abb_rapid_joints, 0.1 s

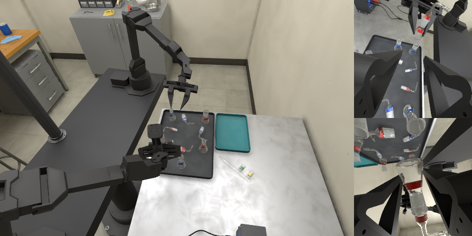R joints 42 26 91 68 52 -106, 361 2 156, -18 82 -54, -96 -26 -8, 35. L joints 24 4 113 68 58 81, 377 156 212, -1 -85 -52, -100 -3 8, 39. Camera 566 -437 819, -21 64 -74, 97 25 -5
T_ROB_R: MoveAbsJ [42.2,26.4,90.6,68.3,51.6,-105.9], vmax, fine, tool0;
T_ROB_R: g_MoveTo 35.3;
T_ROB_L: MoveAbsJ [23.7,4.2,112.8,68.0,57.9,81.2], vmax, fine, tool0;
T_ROB_L: g_MoveTo 39.0;

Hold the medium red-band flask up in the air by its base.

T_ROB_R: MoveAbsJ [46.1,28.6,90.5,71.4,43.8,-100.9], vmax, fine, tool0;
T_ROB_R: g_MoveTo 30.1;
T_ROB_L: MoveAbsJ [29.2,7.0,108.5,66.3,56.9,81.5], vmax, fine, tool0;
